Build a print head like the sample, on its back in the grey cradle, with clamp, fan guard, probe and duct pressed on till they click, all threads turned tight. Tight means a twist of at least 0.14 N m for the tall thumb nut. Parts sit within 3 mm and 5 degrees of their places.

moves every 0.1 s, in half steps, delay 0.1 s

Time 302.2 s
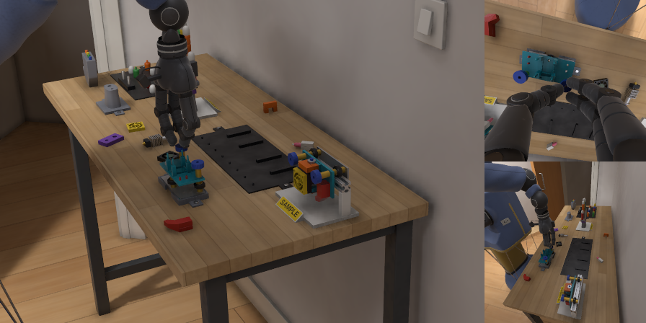C525 R459663637500600500453500588003t500486676i515511678m485512678e430548534

R496508500500550500500
Ri500505502m500501501
R496506500498504500500
hold
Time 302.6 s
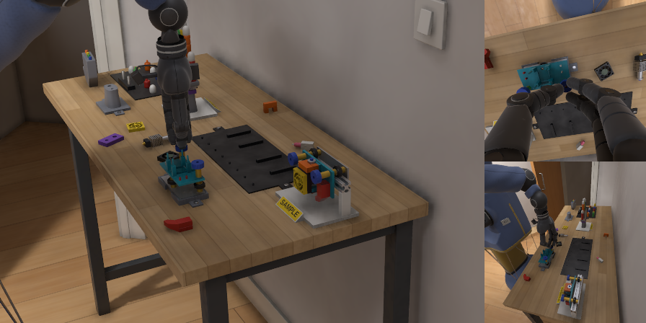C525 R459663637501600501482499598003t500486676i515511678m485512678e431550533

Ri500506502
R496504500m500502501
R496496498e498496502
R498492500498490502500e496492504
R498492502498452500500e494490504
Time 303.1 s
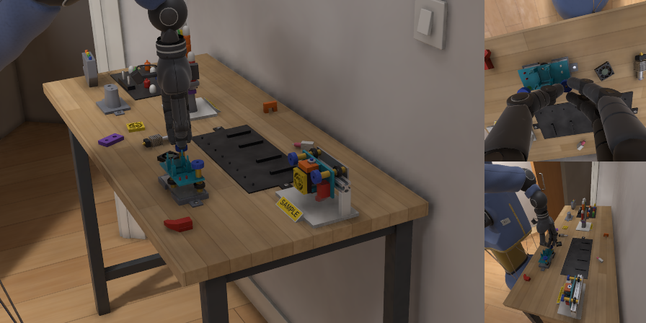C525 R458663637501600500483500598005t500486676i515514679m485513679e430550533

R500494502498418500500i500498499m500499499e494490504
R500496502500406500500i500496499
R500498504500404500500i500496499e492488506
R500498504500404498500
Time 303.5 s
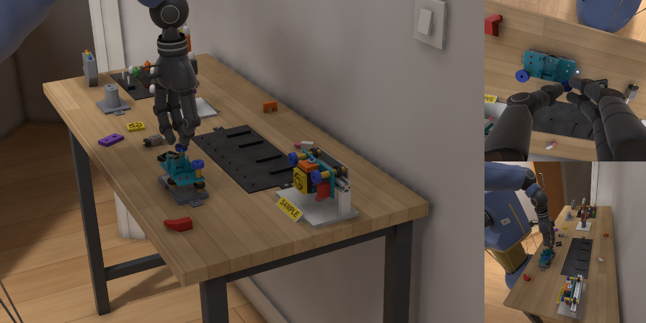C525 R459662637500600500436500577005t500486676i515515679m485513678e429547534

R500496506500404498500e492486508
R500498504498404500500
R498498504498404500500e492486510
R498498504500404500500
